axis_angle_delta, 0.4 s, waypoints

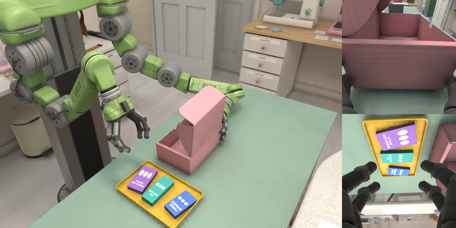R 496 -152 964, 45 -2 -89, 3 100 0, 65, tips 18 -40 146, 18 40 146, -18 40 146, -18 -40 147. L 567 165 850, 0 -98 -18, -100 0 1, 126, tips 18 80 141, 18 -77 142, -18 -77 143, -18 80 141. Base. Camera 1004 -590 1517, -52 64 -57, 79 61 -3

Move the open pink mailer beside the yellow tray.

right position: 0.2 -0.1 -0.1; rotation: 0.53 0.83 -0.18 0.1; gripper: 6.5; thumb: 0.0 0.0 0.0; index: 0.0 0.0 0.0; middle: 0.0 -0.1 0.0; ring: 0.0 0.0 0.0
left position: 0.2 -0.1 -0.1; rotation: 0.33 0.08 -0.94 0.4; thumb: 0.1 -1.2 0.4; index: 0.0 2.5 0.7; middle: 0.0 3.8 0.8; ring: 0.0 -4.4 0.9
base: 0.0 0.0 0.0
